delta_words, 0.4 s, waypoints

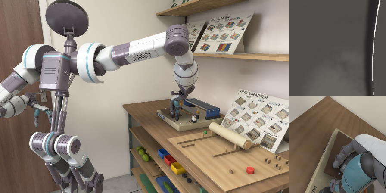R 218 492 1454, 0 100 0, -28 0 96, 30, tips 24 37 152, 34 87 154, 8 87 154. L -773 553 1471, 17 89 -43, -98 19 2, 93, tips 21 -1 153, 30 -115 154, 6 -115 154. Base. Camera 1397, -1 24 97, 100 2 0

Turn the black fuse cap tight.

R right 6 down 1 near 29 tipaway 0 open 10t495490501i500500501m500500500 L near 1 close 1t500500500i500500500m500500500 B500500500
